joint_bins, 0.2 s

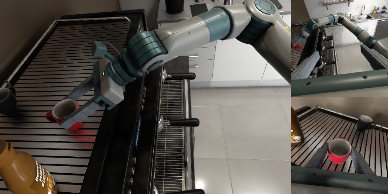R joints -43 123 57 93 -98 42 37, 791 -410 499, 87 10 -49, 12 -99 1, 68. L joints 105 32 -40 83 -40 89 -18, 473 82 708, -24 -89 -39, -97 25 4, 128. Torso joints 883. Camera 561 -32 897, 5 -70 -71, -99 7 -13

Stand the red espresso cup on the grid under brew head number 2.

128 128 128 128 128 128 128 114 128 128 128 128 128 128 128 255 128
